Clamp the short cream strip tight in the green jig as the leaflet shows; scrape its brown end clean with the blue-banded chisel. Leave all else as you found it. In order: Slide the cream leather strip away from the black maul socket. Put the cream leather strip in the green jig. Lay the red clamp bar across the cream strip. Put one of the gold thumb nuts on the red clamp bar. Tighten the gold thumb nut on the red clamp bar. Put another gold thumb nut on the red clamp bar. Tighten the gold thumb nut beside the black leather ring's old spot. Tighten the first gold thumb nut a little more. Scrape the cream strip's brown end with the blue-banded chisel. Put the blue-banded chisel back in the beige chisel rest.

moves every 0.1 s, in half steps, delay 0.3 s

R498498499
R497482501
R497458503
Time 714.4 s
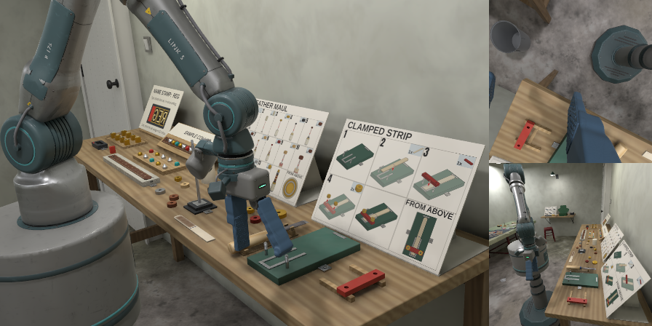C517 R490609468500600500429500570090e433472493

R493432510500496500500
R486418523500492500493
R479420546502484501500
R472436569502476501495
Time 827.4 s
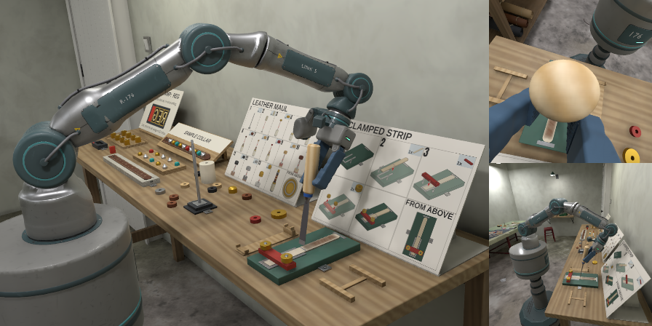C517 R520608538449579467445500584029e471517538

R461506477500500500500
R478504489
hold
hold
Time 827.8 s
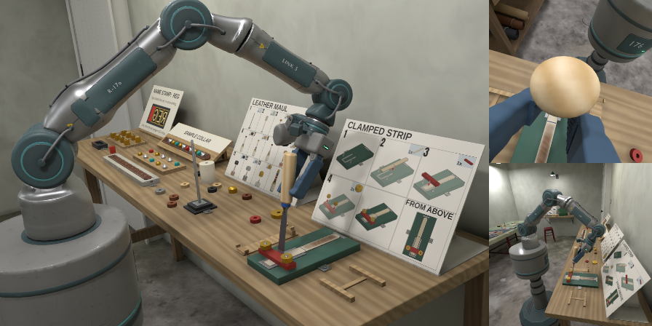C517 R511610531449580468446499584030e465507534

R496496499
hold
hold
R494496498
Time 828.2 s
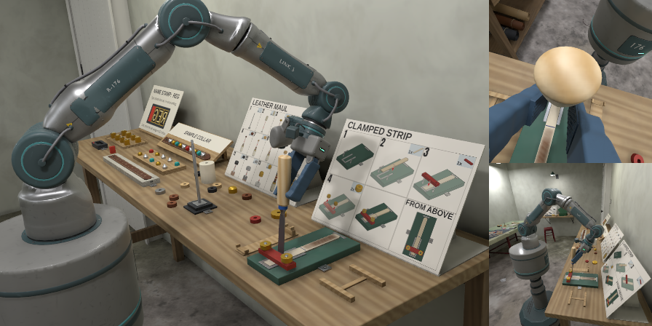C517 R510610531449580468446499584029e465506533

hold
hold
hold
R489496494
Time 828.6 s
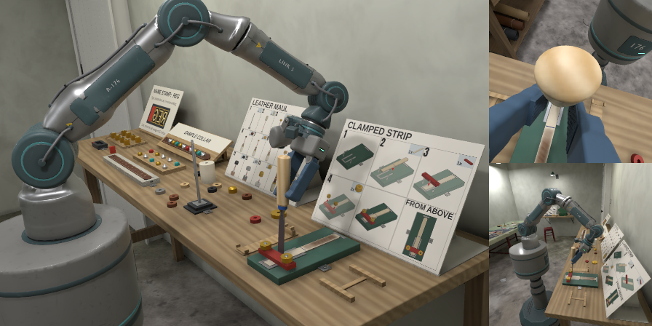C517 R510610531449580468446500584029e464506533

R482496490
R473498485
R468498481
R466498481
R466500481
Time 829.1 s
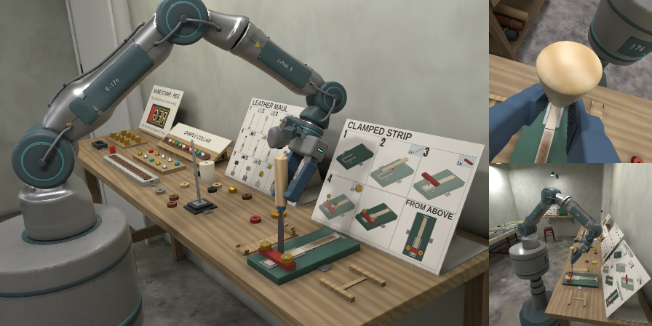C517 R508610529449580468446500584030e463504532

R466500481
R468500481
R471500485
R478500489
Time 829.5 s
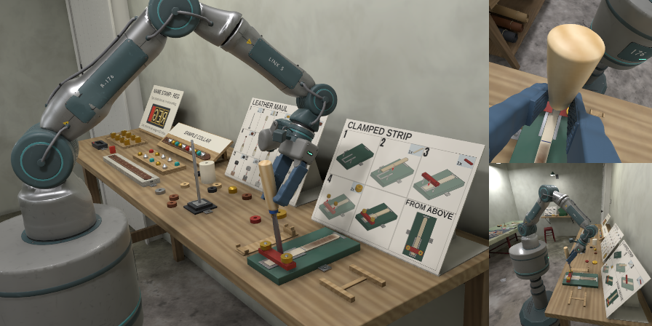C517 R501611525449580468446500584030e459499530

R487498494
R496496499
R512492508
R526488519501500498500
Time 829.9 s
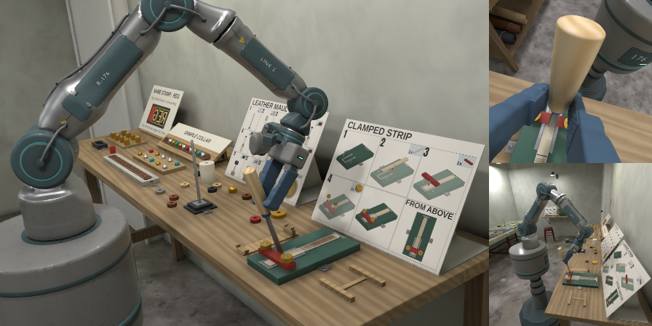C517 R496611522449580468446500584029e458497529

R531492520506500489500
R526500517511502480500
R523504514509502484500
R521504513507500492500
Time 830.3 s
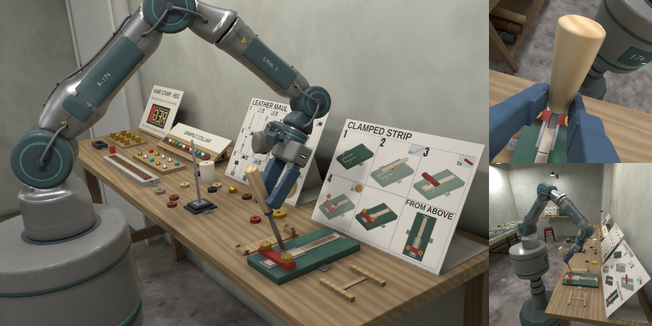C517 R500610525450581468446500584029e459498530

R513502511
R503498505501500498500
hold
R496496499501500498500
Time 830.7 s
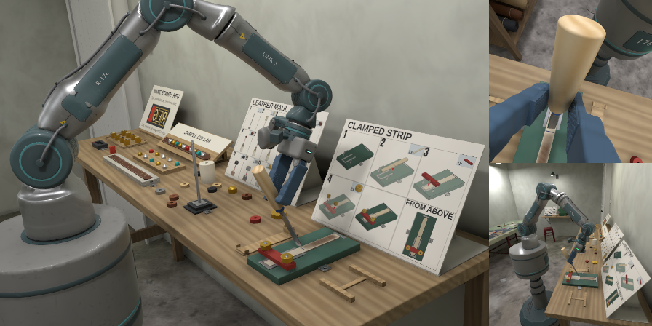C517 R506611528457586474446499584029e458498530

hold
hold
hold
hold
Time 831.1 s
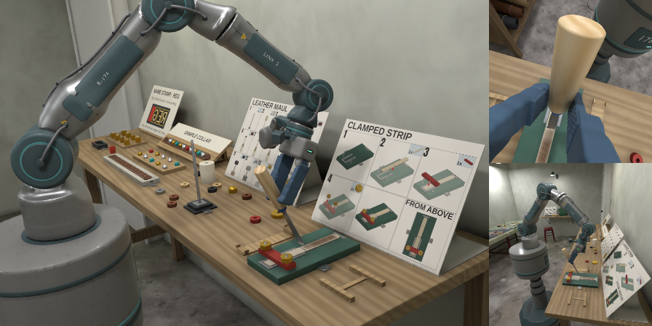C517 R506611528458587474446499584029e458498530

R497498501
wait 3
R497500501502506501500
R501506503507520504500
R501510503508522507500
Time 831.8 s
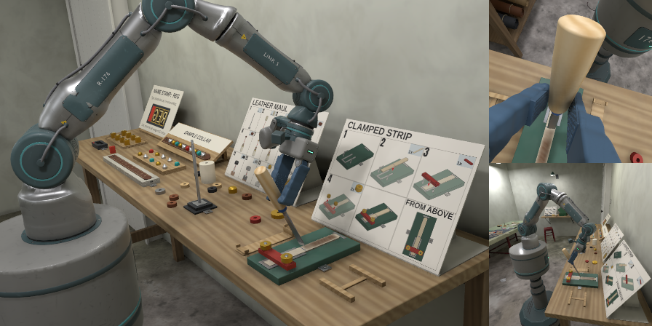C517 R506612528458587474446499584029e458498530

R500508500505512504500
R497504501
R496502501
R501502504
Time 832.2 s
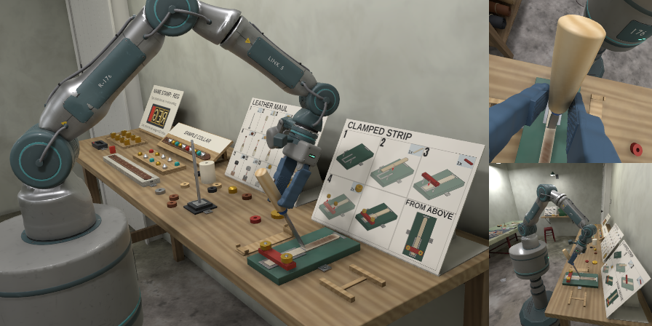C517 R507614528452586483457494590029e461501527

R510502509
R522502516
R531502522
R536504526
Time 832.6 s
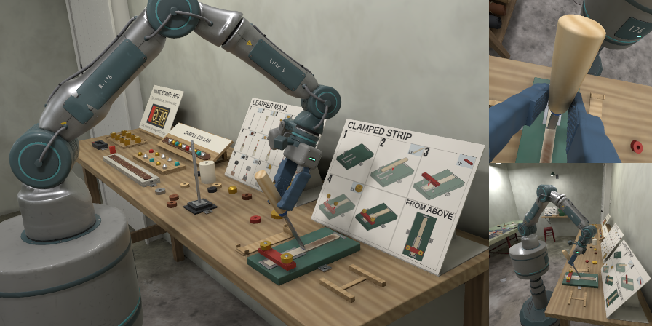C517 R507614529453587483457494590029e462502528

R538502527
R538502525
R538502525
R538502527
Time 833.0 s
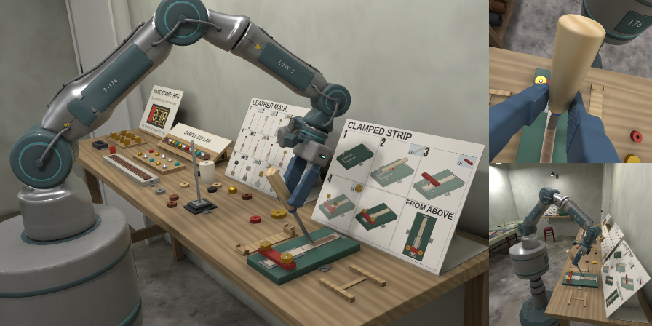C517 R514614534453586483457494590029e466508530

R538502527
R533502523
R524504518
R513504511
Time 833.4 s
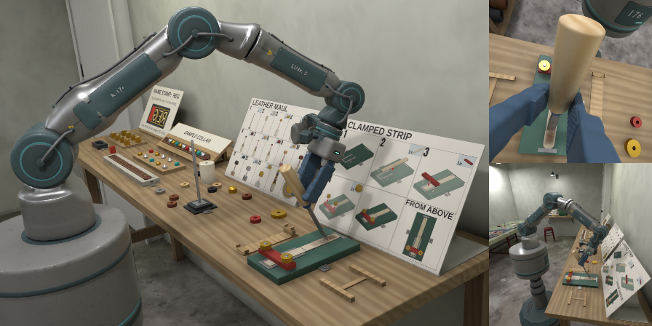C517 R523614539453586483457494590029e471516533

R504502506
hold
hold
hold
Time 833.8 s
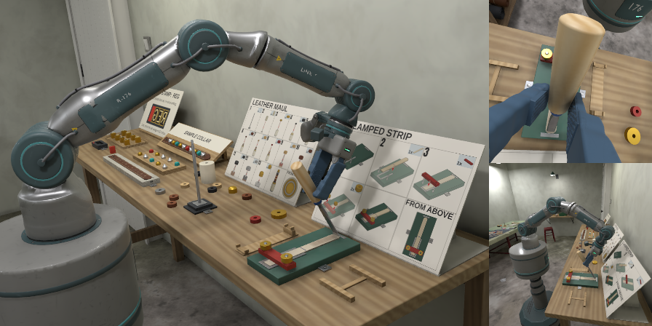C517 R528615542453586483457494590029e474520534

R487486494499500502500
R473474485499500504500
R454474473496500507500
R438484463494500511500
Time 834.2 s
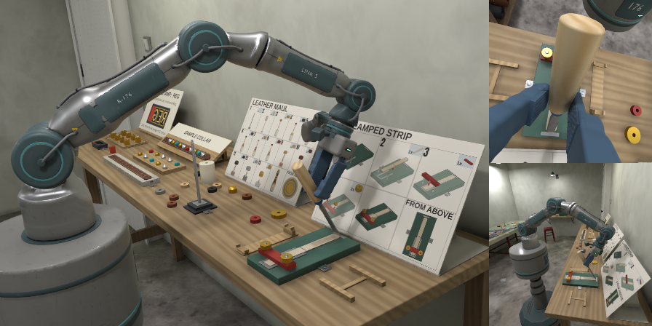C517 R528614542452586483457494590029e473519534

R433494460494498511500
R437496461493498510500
R448500471
R462506480497500503500
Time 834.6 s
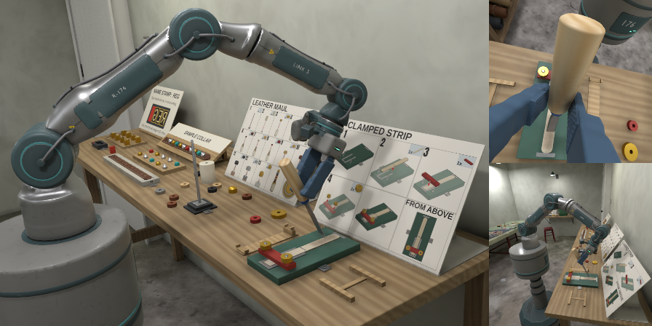C517 R517611535447582480457494590029e469511531

R479504487
R493500496499500502500
hold
hold
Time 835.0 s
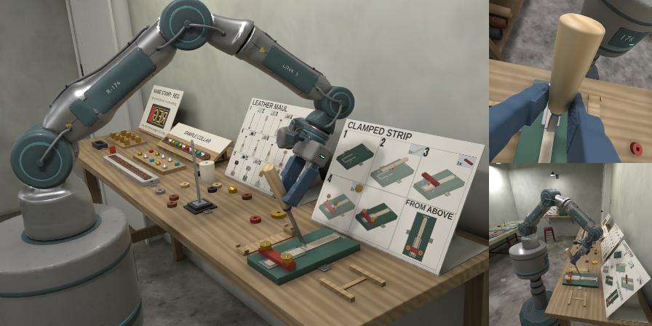C517 R509612530444580478457495590029e466507530

R496496499
R494498498
R493502496501498498500
R492504498
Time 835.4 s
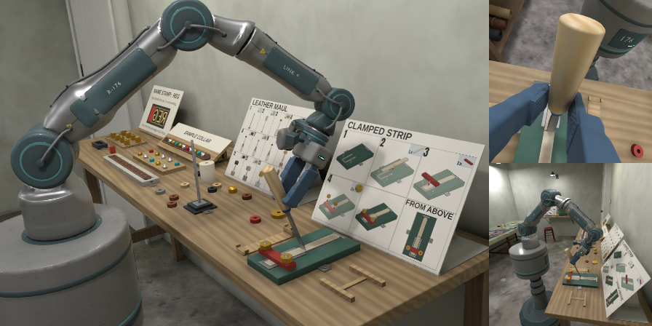C517 R509612530444580477457495590029e467508530

R496504499
hold
hold
R504504506
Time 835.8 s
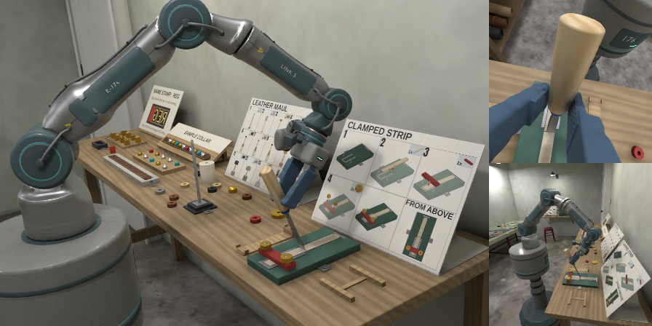C517 R508613529445580477456495590029e466507530

R515504511
R527504519
R534504524
R536504526
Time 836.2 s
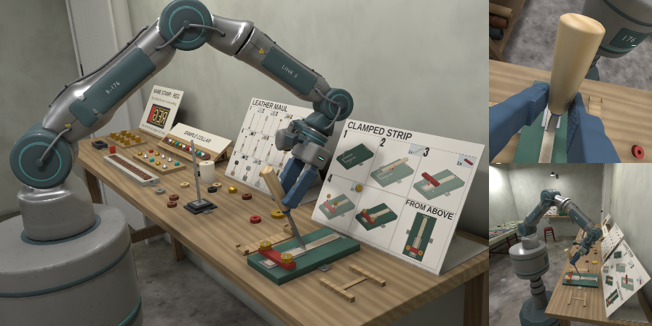C517 R510613530445580477456495590029e467509530

R537504529
R537502529
R536502526
R536504524
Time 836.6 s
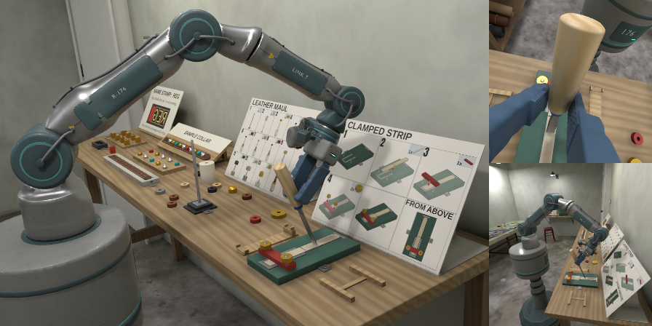C517 R519613536445580477456495590029e471516533

R536504524
R529502522
R520502517
R507502511
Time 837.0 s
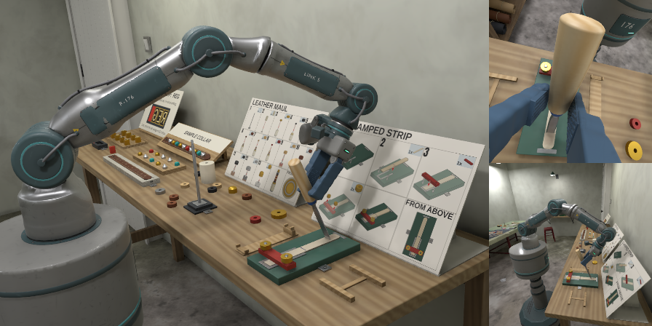C517 R527613541445580477456495590029e476526536

hold
hold
hold
R487488496
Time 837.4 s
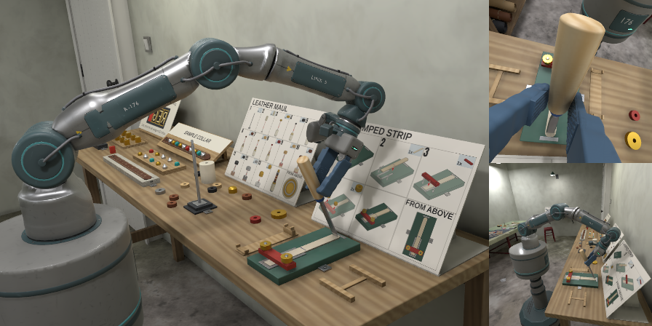C517 R530613543445580477456496590029e478530537

R473478487
R450480472499500502500
R433490460
R426498455499500502500
R432500457
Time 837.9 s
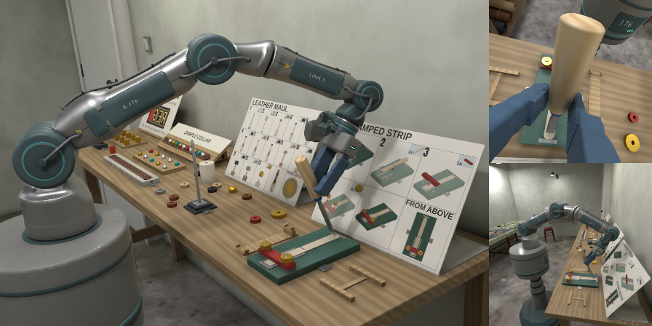C517 R526611541444580477456495590029e474522535

R448504467
R463508478
R478506489
hold
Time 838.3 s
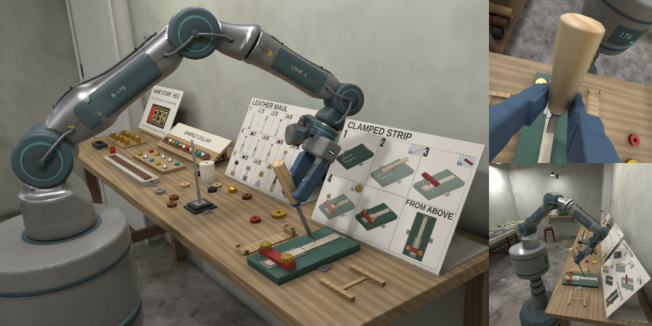C517 R512611532444579477456495590029e468509531

hold
hold
R489478503501498492500
R479464508504496482500
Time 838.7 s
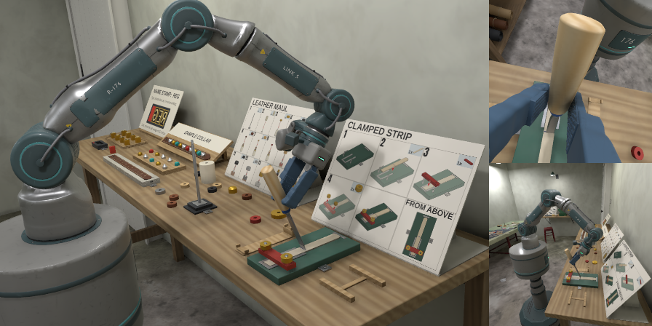C517 R508613530443579477456495590029e467508530

R467476519507492466500
R459502529508488456500
R460522533509486451500
R464536533514486450500
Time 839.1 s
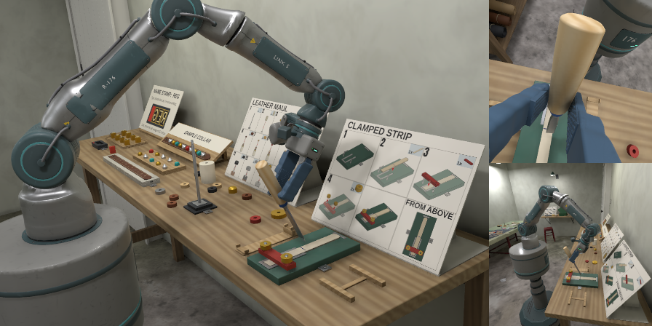C517 R504609532459589477451500587029e457497530

R473544533518490451500
R479546533521492454500
R485548535524492457500
R488548538526492458500
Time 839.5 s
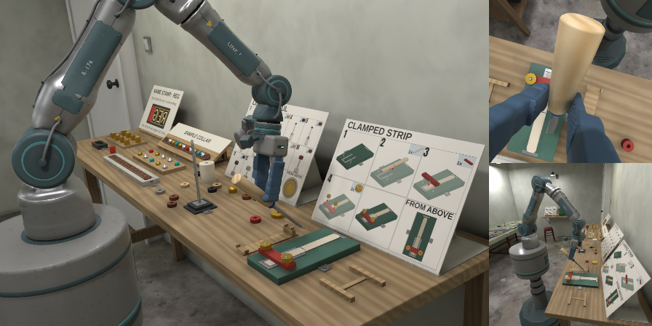C517 R497616539491598483446509583029e440483531

R493548542527494460500
R497548543528496465500
R501550544531498468500
R502550547532500472500
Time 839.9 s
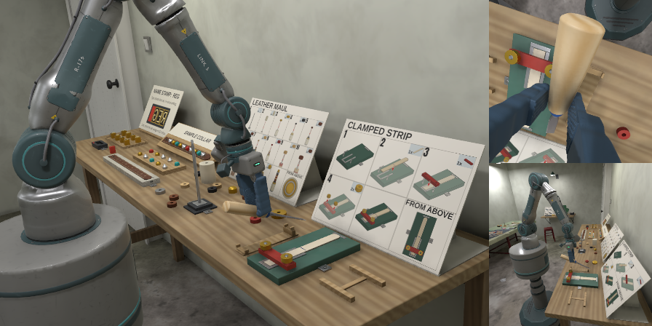C517 R495629548525597505444510582029e436481531

R501548542529500482500
R504546533522500490500
R502540520512500495500
R499532508505500497500
